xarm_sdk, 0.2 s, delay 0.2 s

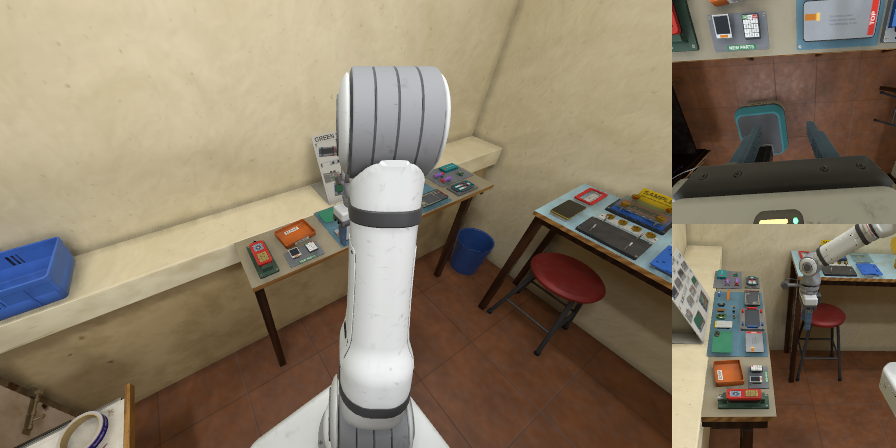R 429 -249 183, -1 0 -100, -3 -100 0, 63. Camera -6 103 712, 63 -42 -65, -55 -83 0
arm.set_servo_cartesian([428.7, -249.1, 183.1, 179.9, 0.4, -1.5])
arm.set_gripper_position(489)

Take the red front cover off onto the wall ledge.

arm.set_servo_cartesian([506.0, -178.3, 157.2, 180.3, 0.3, -2.1])
